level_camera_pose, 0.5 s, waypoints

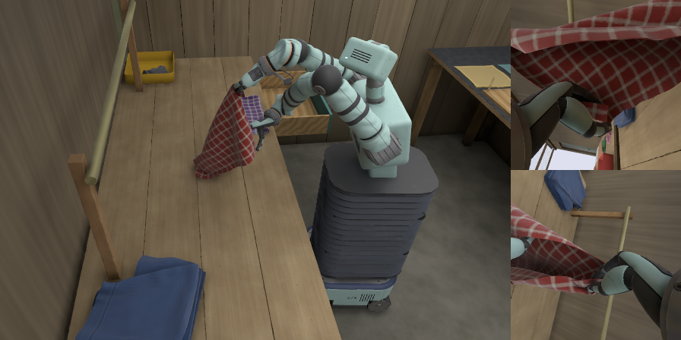R -34 670 1175, -53 71 47, -66 0 -75, 0, tips 10 35 105, 18 39 104, 3 41 107. L 20 855 1109, -14 70 -70, 84 46 29, 34, tips 13 -16 104, 18 -63 105, 3 -63 105. Base. Camera 1893, 2 66 75, 100 -4 0
R491667544447571547434500425000t500500500i500500500m500500500 L505714527486570430584546529034t500500500i500500500m500500500 B500500500

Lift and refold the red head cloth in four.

Rt508539475i497477485m502484490 L505712527486570430584546529024t500495500i500504500m500506500
